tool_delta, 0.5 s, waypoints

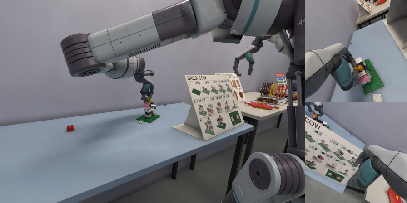R 582 56 1186, 15 98 -16, -64 22 74, 45, tips 21 26 153, 30 90 155, 5 91 154. L -11 274 1131, 3 100 2, -42 3 -91, 2, tips 24 -40 133, 27 -69 135, 9 -56 79. Base. Camera 394, 2 24 97, 100 -9 0

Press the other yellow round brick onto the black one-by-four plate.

R500500500500500500501t500500500i500500500m500500500 L499500508500500500498t502487495i502512493m500501501
